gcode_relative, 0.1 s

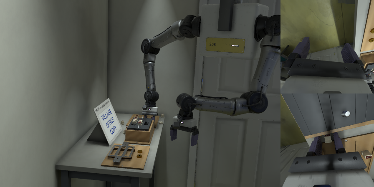R 55 -481 34, 23 11 -97, 43 -90 0, 36. L 449 -2 138, 0 0 -100, 0 -100 0, 94. Base. Camera 1644 666 612, -78 -60 -19, -62 79 3

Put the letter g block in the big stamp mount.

T1 G91 G1 X0.5 Y0.5 Z-5.2
